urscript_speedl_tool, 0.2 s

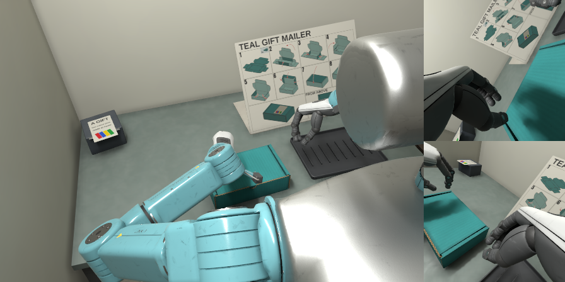R 199 697 763, -29 92 -28, -64 3 77, 9, tips 15 35 124, 21 58 125, 4 59 125. L -30 702 709, -21 91 36, -9 34 -93, 24, tips 15 -27 124, 21 -66 126, 4 -67 126. Base. Camera 1666, -5 67 74, 100 7 0

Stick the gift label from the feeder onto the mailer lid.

speedl(in_tool([0.016, 0.032, 0.003, 0.04, -0.09, -0.27]), a=5) # right
rq_move(233) # right
set_thumb([0.000, 0.000, 0.000]) # right
set_index([0.000, 0.000, 0.000]) # right
set_middle([0.000, 0.000, 0.000]) # right
speedl(in_tool([-0.205, -0.032, 0.064, 0.07, -0.29, -0.34]), a=5) # left
rq_move(191) # left
set_thumb([0.000, 0.000, 0.000]) # left
set_index([0.000, 0.000, 0.000]) # left
set_middle([0.000, 0.000, 0.000]) # left
set_base([0.000, 0.000, 0.00])
